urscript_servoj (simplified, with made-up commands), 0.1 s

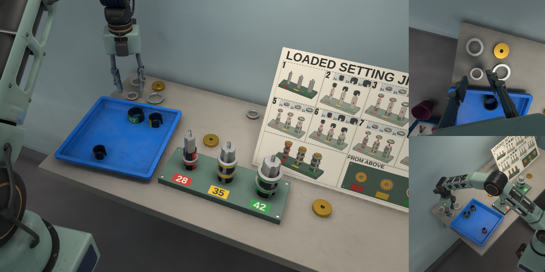R joints -3 52 5 72 -6 56 -10, 641 59 51, 0 -1 -100, 33 -94 1, 52. Torso joints 347. Base. Camera -133 -333 653, 70 14 -70, 22 -98 2
servoj([-0.0476, 0.9067, 0.0905, 1.2552, -0.0962, 0.9857, -0.1779])
rq_move(159)
set_torso([0.347])
set_base([0.000, 0.000, 0.0000])

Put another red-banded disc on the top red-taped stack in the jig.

servoj([-0.0455, 0.9078, 0.0913, 1.2633, -0.0953, 0.9704, -0.1794])
